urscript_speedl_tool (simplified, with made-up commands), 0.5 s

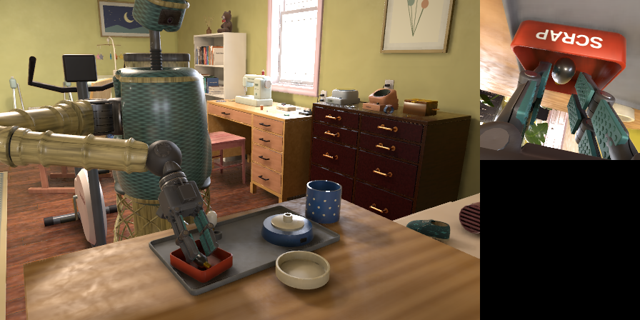R -84 395 715, 42 68 -60, 82 1 58, 33. Camera 443, 0 27 96, 100 0 0

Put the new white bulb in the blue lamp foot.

speedl(in_tool([-0.044, 0.017, -0.069, -0.08, 0.22, -0.19]), a=5)
rq_move(140)
